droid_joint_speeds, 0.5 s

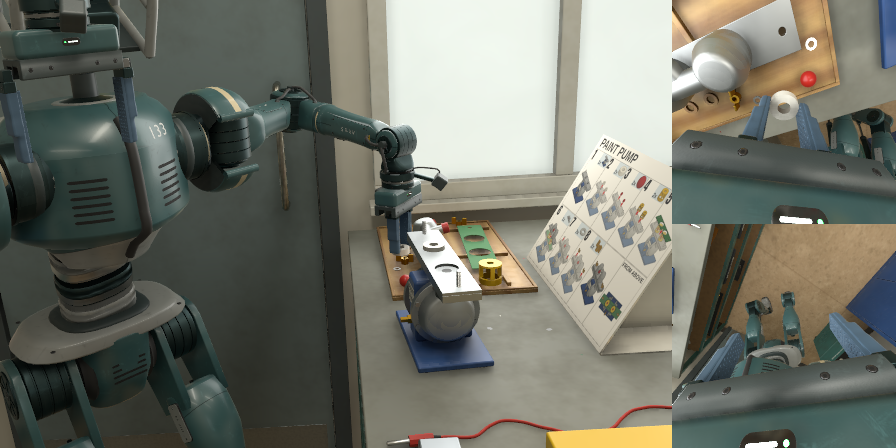R joints 155 37 -111 103 -37 100 -119, 319 -148 426, 0 0 -100, 0 -100 0, 110. L joints 90 121 -99 122 -95 82 14, 208 516 84, 1 0 -100, 21 -98 0, 34. Torso joints 410. Base. Camera 1057 -465 558, -69 65 -31, 70 71 -6

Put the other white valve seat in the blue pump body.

[0.01, 0.00, -0.01, -0.01, 0.01, 0.00, -0.01, 0.00, -0.03, -0.32, 0.81, -0.03, 0.42, 0.66, 0.49, 0.78, -0.003, 0.000, 0.000, 0.000]
